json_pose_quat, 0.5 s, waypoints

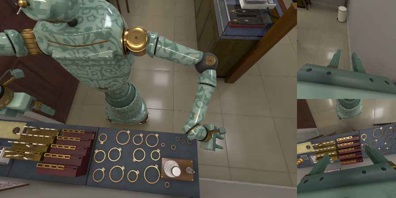R 392 -124 1182, 0 0 -100, 0 100 0, 110. L 451 652 942, 17 78 -60, 98 -22 -1, 35. Base. Camera 533 326 1650, -40 -5 -92, -4 100 -4
{"right": {"position": [0.392, -0.124, 1.182], "rotation": [0.001, 0.000, -1.000, 0.000], "gripper": 0.110}, "left": {"position": [0.451, 0.652, 0.942], "rotation": [0.283, -0.698, -0.558, -0.348], "gripper": 0.035}, "base": [0.000, 0.000, 0.000]}

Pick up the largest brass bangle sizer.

{"left": {"position": [0.452, 0.659, 0.942], "rotation": [0.243, -0.722, -0.576, -0.297], "gripper": 0.092}}
